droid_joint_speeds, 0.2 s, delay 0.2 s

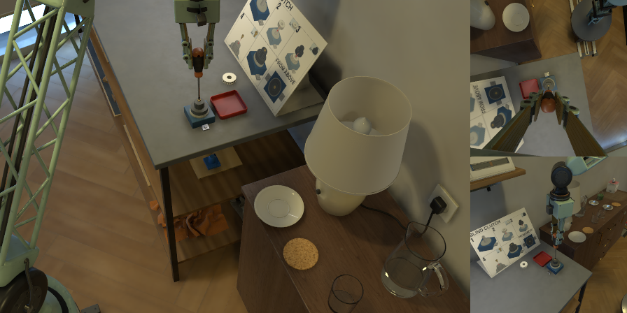R joints -42 36 90 1 53 -29, 646 562 252, 1 3 -100, -94 34 0, 31. Torso joints 147. Camera 251 -539 1266, 27 56 -78, 92 -39 4

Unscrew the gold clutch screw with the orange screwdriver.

[0.02, 0.02, -0.05, 0.04, 0.06, -1.50, 1.00, 0.000]
